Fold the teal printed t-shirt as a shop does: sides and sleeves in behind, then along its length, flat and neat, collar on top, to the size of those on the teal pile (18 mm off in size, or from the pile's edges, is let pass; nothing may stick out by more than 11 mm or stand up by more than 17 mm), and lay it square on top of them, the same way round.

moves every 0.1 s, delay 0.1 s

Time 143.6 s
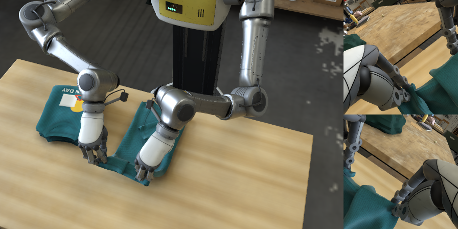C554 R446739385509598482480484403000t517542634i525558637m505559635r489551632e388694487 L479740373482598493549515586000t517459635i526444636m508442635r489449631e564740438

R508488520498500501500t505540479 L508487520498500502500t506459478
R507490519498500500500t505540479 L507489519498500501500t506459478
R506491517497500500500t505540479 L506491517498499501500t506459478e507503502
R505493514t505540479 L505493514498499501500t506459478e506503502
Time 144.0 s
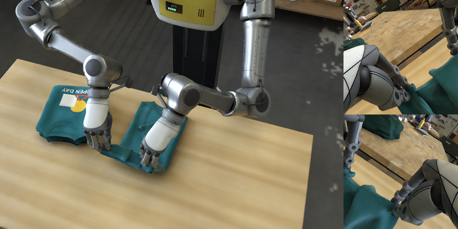C554 R449735393508597478480480404000t517542634i525558637m505559635r489551632e385694491 L481735381480597489548519586000t517459635i526444636m508442635r489449631e567743440

R505495511499500501500t505540479i493472487 L505495511498500501500t506459478
R504496509499500501500t505540479 L504496509t506459478
R503497507t505540478m501486493 L503496507t506459478
Rt506541478 L502498504500500500500t506459478
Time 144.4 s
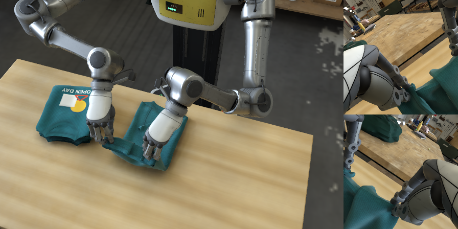C554 R451733397507597476480478405000t517541635i526556636m506559635r489551632e384693492 L483733385479597487548522585000t517459635i526443636m508442635r489449631e569744441

Rt506541478 L501499502t506459478
R501499501t506541478m497487494 Lt506459478
Rt506542478 Lt506459478
Rt506542478 Lt506459478
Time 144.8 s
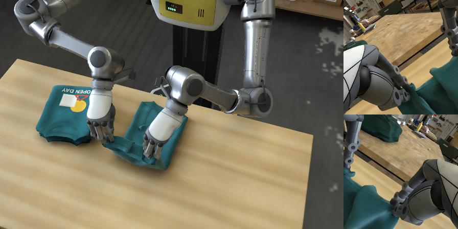C554 R451733397507597476480478404000t517542635i526555636m507557635r489551632e384693492 L483733385479597487548522585000t517459635i526443636m508442635r489449631e569744441

Rt506542477 Lt506459478
R501499501t506542477 Lt506459478
Rt506541477 L501499500t506459478
R502499501t506541477 Lt506459478
Rt506542477 Lt506459478
Rt506542477 Lt506459478
